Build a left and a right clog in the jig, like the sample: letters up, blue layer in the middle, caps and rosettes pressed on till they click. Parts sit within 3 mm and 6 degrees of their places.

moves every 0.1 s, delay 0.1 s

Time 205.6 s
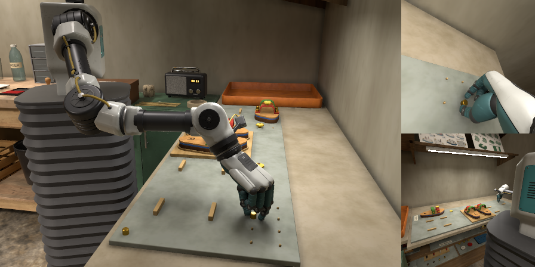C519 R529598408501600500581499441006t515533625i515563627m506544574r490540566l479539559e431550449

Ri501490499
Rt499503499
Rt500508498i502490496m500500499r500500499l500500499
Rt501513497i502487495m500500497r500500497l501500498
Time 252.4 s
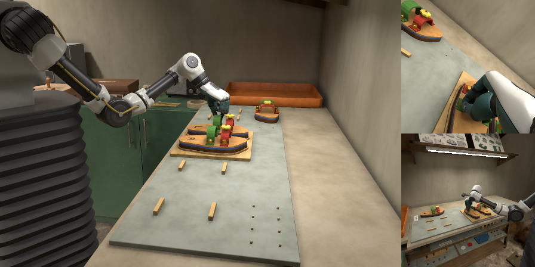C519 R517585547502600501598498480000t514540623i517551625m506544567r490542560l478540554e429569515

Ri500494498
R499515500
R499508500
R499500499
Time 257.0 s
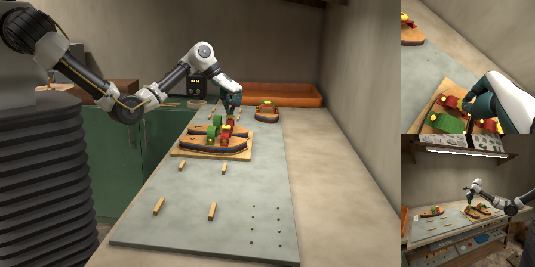C519 R527575535499600500598501481000t514540625i517550625m506544566r490542559l478541554e440565508

R493500479t501507498i501493498m500500501r500500501
R493513473r500500499l500500499
R495522477m500500499
R496526486m500500499r500500499
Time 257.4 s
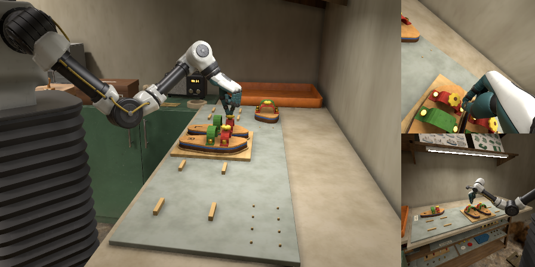C519 R525575528500600500598500481000t514541624i517551626m506544568r490541560l479540555e439568501

R498525496
R498520500t502505498i501495498
R499517501
R498519500t502507498i501494498m500500501
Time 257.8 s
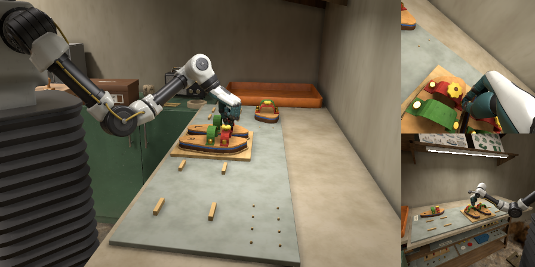C519 R525584524500600500598500481000t514541624i517551625m506544567r490541559l478540554e436571496

R498521500
Rm500500499
Rm500500499
hold
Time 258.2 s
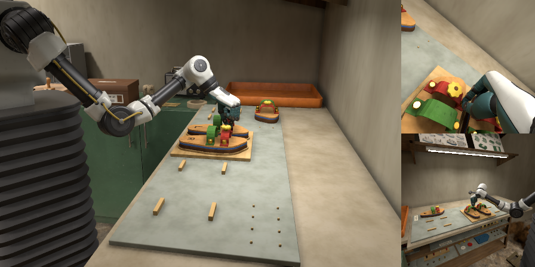C519 R525585524502600501598498480000t514541624i517551625m506544567r490541559l478540554e436572495

hold
R498512501
R498504501
R498497501
R497489501
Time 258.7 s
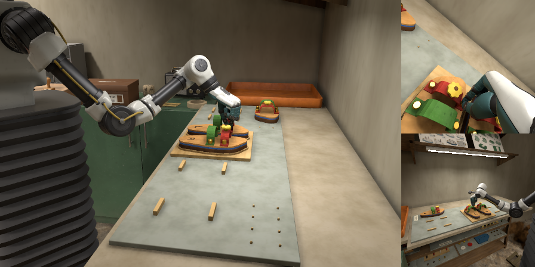C519 R525585524501600501598499480000t514541624i517551625m506544566r490541559l478540554e436571495

R494481501
R487476503
R474481504
R466492506
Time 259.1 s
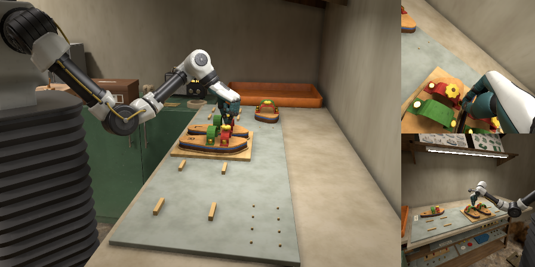C519 R523580525500600500598500480000t514541624i517551626m506544566r490541559l478540554e437571497

R473508504
R486520502
R496524500
R499521500t501505498i500495498
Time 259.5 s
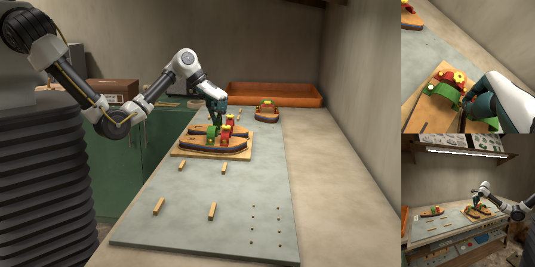C519 R513581526500600500598500480000t514541624i517551626m506544566r490541559l478540554e430575498

R500517500m500500501
R498520500t502507498i501493498
R498520500
Rm500500499
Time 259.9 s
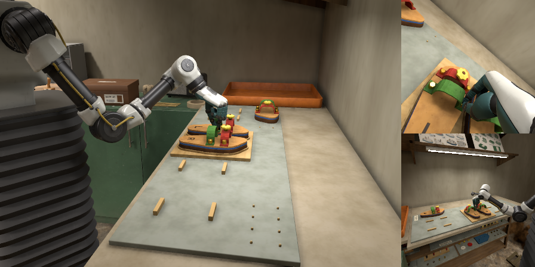C519 R514585526502600501598498480000t513540624i517550625m506544567r490541559l478540554e428576496

hold
R498519501
hold
R498515501
R498507501
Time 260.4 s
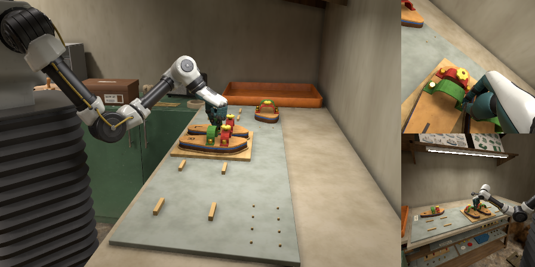C519 R514585526502600501598498480000t513540624i517549625m506544566r490541559l478540554e428576496

R498499501
R498492501
R498484500
R497475499i501494498
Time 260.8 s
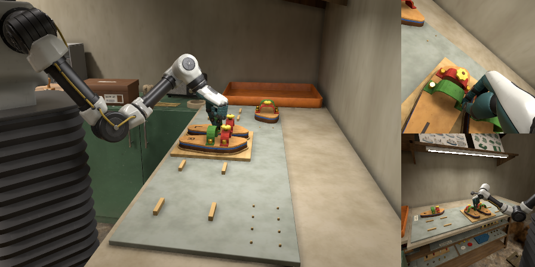C519 R514584526500600500598501480000t513540625i517550625m506544566r490541559l478540554e429576497

R496476488
R493485470i501494498
R493501464i501495498
R495515475m500500501
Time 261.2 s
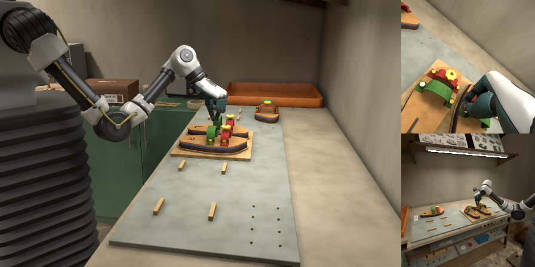C519 R512577519500600500598500480000t514540624i517550625m506544566r490541559l478540554e432575493

R497523491i501494498
R498523500t502505499i500495499
R498519501r500500501l501500501
R499518501t502507498i501493498
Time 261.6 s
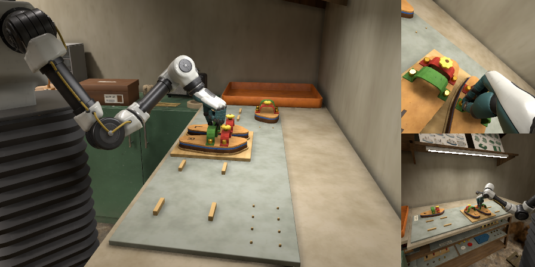C519 R512585515501600500598500480000t513540625i517550625m506544567r490541559l478540554e429577484

R498520500t502504499i500498499m500500502r500500502
R499520500m500500503r500500503l500500502
Rt502508498i501494498r500500502
Ri501492498m500500499r500500499l500500499
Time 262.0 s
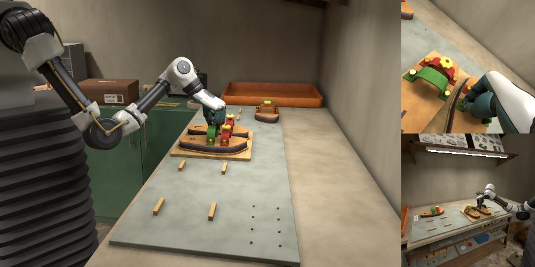C519 R512585515503600501598498480000t513541624i517551625m506544569r490541562l479540556e428578483

hold
R498518500i501494498m500500497r500500497
R498511500t502503500i500501500m500500501r500500501l501500501
R498503500m500500503r500499503l501500503
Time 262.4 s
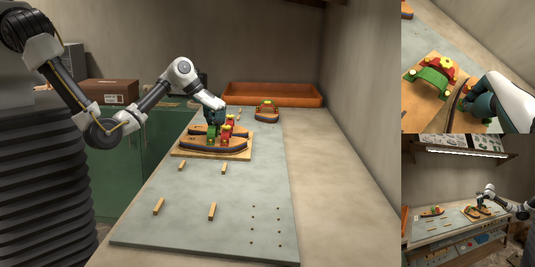C519 R512585515502600501598498480000t513541625i517550625m506544567r490541560l478540554e428577483

R499496500i500499500m500500505r500499504l500499503
R499488500i499500500r500500503l500499503
R498480501i500499500m500500503r500500502
R501474501t502507498i501495498m500500501
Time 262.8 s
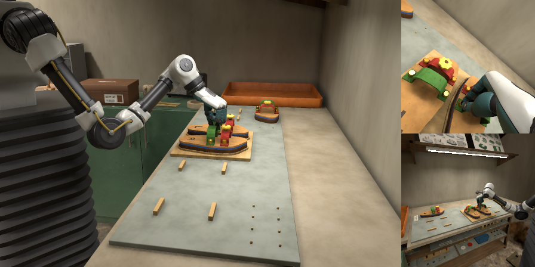C519 R512583515499600500598501481000t513541625i516552626m506544572r490540564l479539558e429577483

R516482498i501494498m500500499r500500499l500501499
R531494495t502506498i501496499m500500498
R530511494t502503499i500501500m500500499r500500499
R517520497m500500501r500500501l500500501
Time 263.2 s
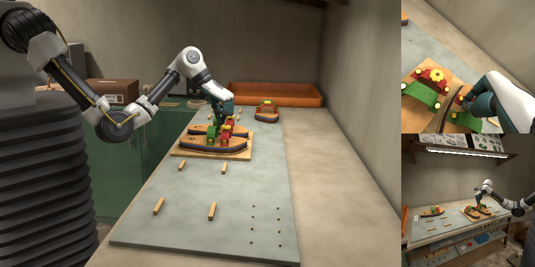C519 R519578514500600500598500481000t513540625i517551625m506544572r490540564l478540558e436573484

R505522499t502506498i500497499
R499519500t502504499i499500500
R498516500m500500501r500500501
R498520500t502505499i500499500
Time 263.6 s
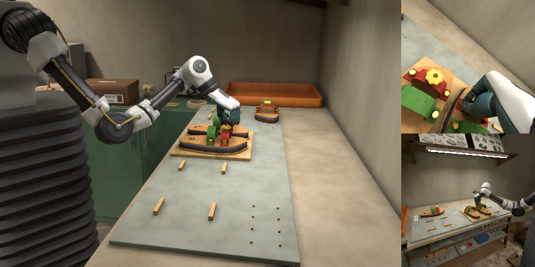C519 R523585513501600500598499481000t513540625i517551625m506544573r490540565l478540559e436573483

R498521500t502508498i501495498m500500499r500500499l501500499
Rt502509498i501494498m500500497r500500498l501500498
Rr500500497
Rm500500497r500500497l500500498
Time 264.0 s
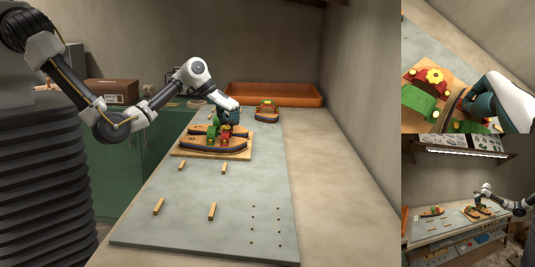C519 R522585513502600501598498480000t513541625i517551625m506544571r490540563l479540557e435573482

hold
R499516500
R499508500
R499500500t503507498i501495499r500501500
R498493500
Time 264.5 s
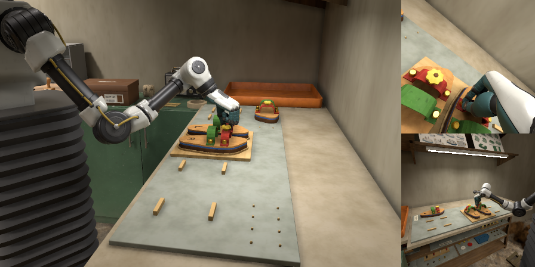C519 R522585513501600501598499480000t513541625i517551626m507544569r490540561l479540556e436573483

R498485500t502506498
R498478499t502505499i500498500m500500502r500500501l500500501
R496474493t502504499m500500503r500499502l500500502
R495473482t502507498i500496499r500499503
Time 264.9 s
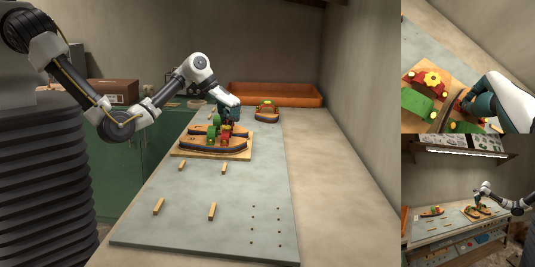C519 R523580513500600500598500480000t514541625i517552626m507544570r490541562l479540556e438571482

R494480474t502508498i501493498m500500501r499500501l501500500
R495492474m500500498r499501498l500500498
R496505482t502506498i501494498m500500497
R498511492t502506498i501496499m500500498r500500499l500500499
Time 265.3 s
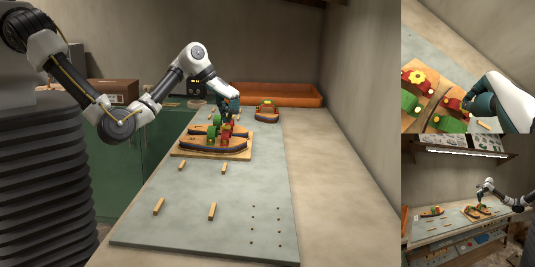C519 R521574504500600500598500480000t514541625i517552626m507544571r490541563l479540557e440569472

R498513499t501504498i500498499m500500501r500500501l501500501
R499518500t502504499i500499500m500500503r500500502l501500502
R499520500499500501500t502505498i500497499r500500502
Rt502504499i500498499m500500502l500500502
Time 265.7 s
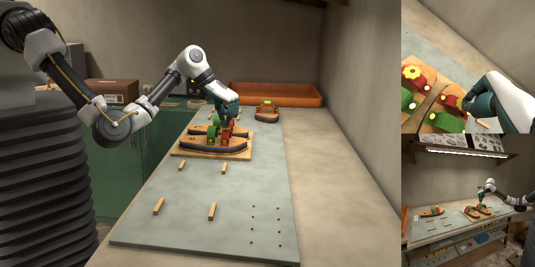C519 R520576503502600501598499481000t513540625i517551625m507544571r490541563l479540557e439569468

Rt502507499i501496499l500500501
Rt502505499i500497499m500500499
Rt502504499i500498499m499500500
R500519500t502505499i501496499
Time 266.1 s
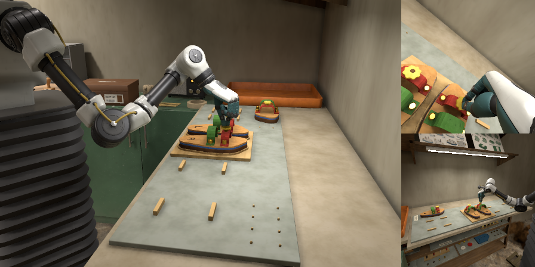C519 R520576503502600501598498481000t513541625i517551626m506544572r490541564l479540558e439569468

R500512500t502503500i500499500
R500504500m500500501r500500501
R500496500t502506498i501496499m501500500
R499490498i501496499r500500499
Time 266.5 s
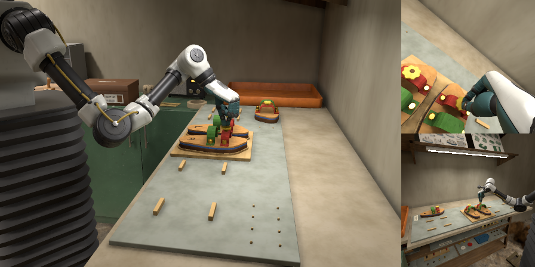C519 R521575502500600500598500481000t514540626i517552626m506544573r490541565l479540558e439569468

R497490492r500500499
R494494484t501507498i500494498m500500499l500500499
R492507478m500500498r500500499l500500498
R493518477m500500497r500500498
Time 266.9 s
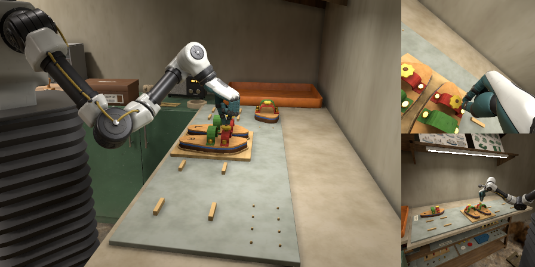C519 R520574498500600500598500481000t514541625i517551626m506544572r490541564l478540558e440567463

R495526484
R498526493i501495498
R499522500
R499519502t502506498
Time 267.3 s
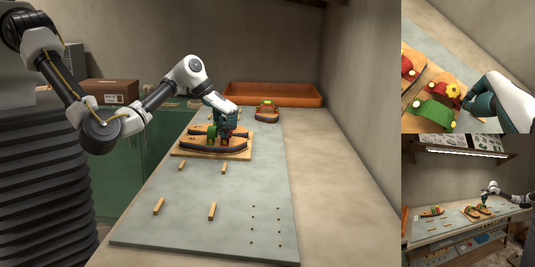C519 R518584493500600500598500481000t513541625i517552626m507544569r490541562l478540556e435566451

R499516501t502507498
R498520501t502508498i501493498m500500499r500501498l501501499
R499520501t503508498m500500498l501501498
Rm500500498r500501498
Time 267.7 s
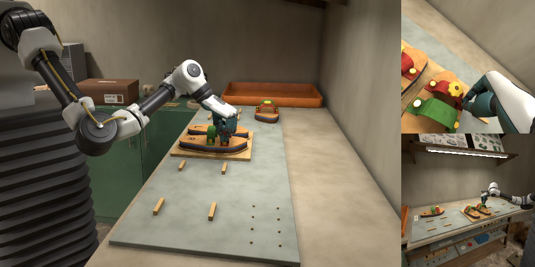C519 R518585493503600500598497481000t512542625i517551625m507544569r490541561l479540556e434567452

Rt503506498i501495498
Rt503505498i501497499m500500501r500500501l500499501
Rt503507498i501496499m500500502
R498515501t503509498i501494498m500500501
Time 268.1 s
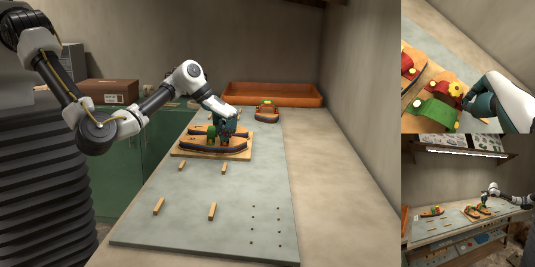C519 R519585493503600500598497481000t512540625i517550625m507544568r490541561l479540555e434567452

R498507501m500500499r500500499l500500499
R499500501
R499493501t503507498i501495498
R496485501
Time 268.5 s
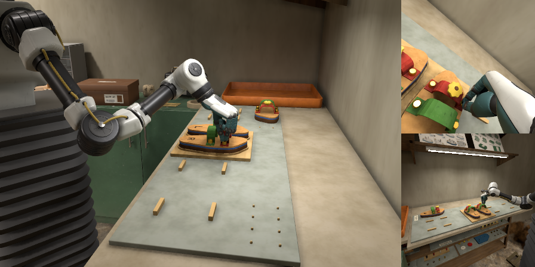C519 R519585493500600500598500481000t513541625i517551625m507544568r490541560l478540555e435566451

R492478502m500500501r500500501l501500501
R482477504t503508498i501493498m499500500r499500500l501500500
R468483506m500500499r500500499
R467498506l500501499
